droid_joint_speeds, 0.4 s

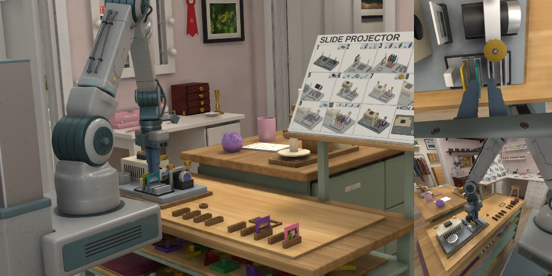R joints -11 29 18 117 -15 36 46, 457 193 110, 0 0 -100, -11 -99 0, 12. Torso joints 510. Base. Camera -792 -1128 505, 74 65 -17, 65 -76 -5

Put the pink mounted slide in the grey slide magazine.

[0.50, -0.26, 0.00, 0.38, 0.08, -0.15, -0.52, 0.86, 0.000, 0.000, 0.000, 0.000]
